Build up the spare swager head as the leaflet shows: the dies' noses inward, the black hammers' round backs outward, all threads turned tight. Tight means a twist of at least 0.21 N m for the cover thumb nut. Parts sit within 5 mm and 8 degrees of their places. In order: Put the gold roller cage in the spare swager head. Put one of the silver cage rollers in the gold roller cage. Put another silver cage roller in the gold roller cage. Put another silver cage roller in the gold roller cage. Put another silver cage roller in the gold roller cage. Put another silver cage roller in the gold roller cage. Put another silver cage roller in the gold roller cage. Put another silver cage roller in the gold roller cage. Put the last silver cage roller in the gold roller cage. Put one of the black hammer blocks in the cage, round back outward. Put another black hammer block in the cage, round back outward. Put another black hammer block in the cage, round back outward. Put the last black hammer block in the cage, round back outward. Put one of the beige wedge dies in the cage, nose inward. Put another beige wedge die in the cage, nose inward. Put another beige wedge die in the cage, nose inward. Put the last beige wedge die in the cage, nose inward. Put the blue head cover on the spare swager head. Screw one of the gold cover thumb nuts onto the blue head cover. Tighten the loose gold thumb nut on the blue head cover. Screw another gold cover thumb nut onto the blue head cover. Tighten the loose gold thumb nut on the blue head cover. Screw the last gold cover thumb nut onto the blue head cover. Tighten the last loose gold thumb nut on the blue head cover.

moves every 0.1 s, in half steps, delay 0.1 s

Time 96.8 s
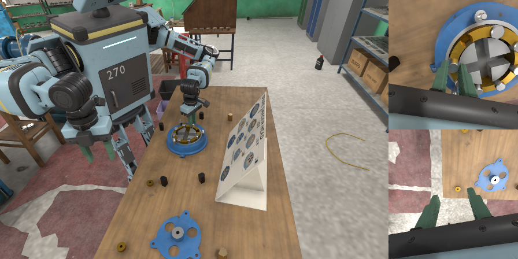C538 R420611359500600500599500510051e345554374 L482672476498600500437499422019e508608548

L500510500
L500508500
L500506500500500500510
L500502498500500500509
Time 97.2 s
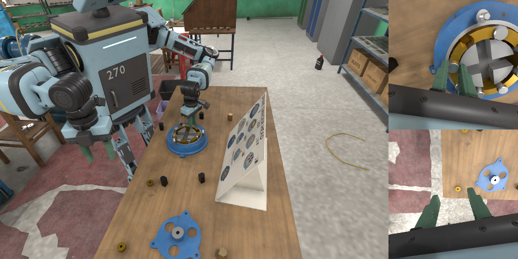C538 R420611359500600500599500510051e345554374 L482674476498600500437499422019e507609548

hold
hold
hold
hold
L500476502
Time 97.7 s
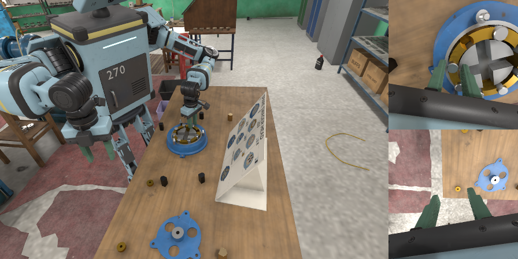C538 R420611359500600500599500510051e345554374 L482674476498600500437499422028e507609547

L506452506
L538448524
L572460541500500500510e518458554
L598482539e514462556
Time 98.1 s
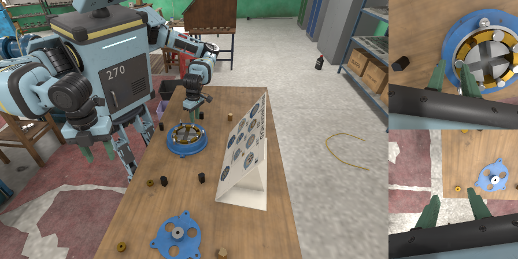C538 R420612358500600500599500510051e345554374 L487665479499600500437499422028e509605551

L614502525500502500500e506474540
L622512509500512498500e504484518
L624516497498524496500e504488502
L622520493494544494500
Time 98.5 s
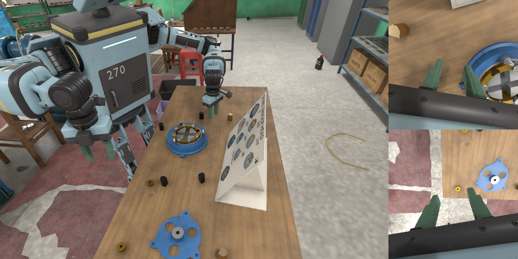C538 R420611359500600500599500510051e345554374 L512666484499600500432499426038e511599559

L624516489490562492500
L620516487488568492500
L614516487486568494500
L598516489486566494500
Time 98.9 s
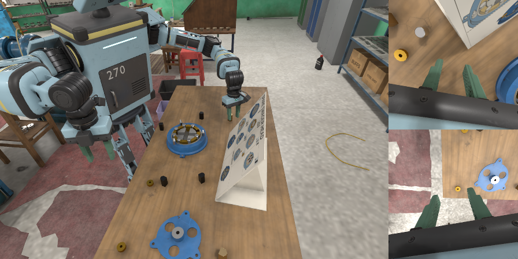C538 R420611359500600500599500510051e345554374 L539670482502600492407499463038e512598557

L582516489486566496500
L564518489486558498500
L542518492490546498500
L522514496494530498500
